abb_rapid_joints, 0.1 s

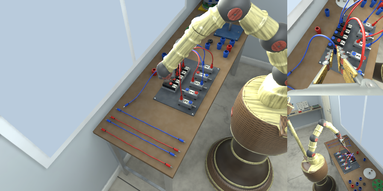R joints -9 31 12 104 -50 46 -53, 608 -64 1025, 7 -55 -83, -98 -19 5, 12. Torso joints 325. Base. Camera 378 822 2012, 27 -57 -78, -95 -30 -11
MoveAbsJ [-8.9,31.2,11.8,104.0,-50.1,46.2,-53.2], vmax, fine, tool0;
g_MoveTo 12.2;
Set_torso [325.1];
Set_base [0.0,0.0,0.0];

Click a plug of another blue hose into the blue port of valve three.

MoveAbsJ [-7.9,35.9,13.4,99.0,-59.3,55.4,-40.2], vmax, fine, tool0;
g_MoveTo 0.0;
Set_base [0.0,0.1,0.0];
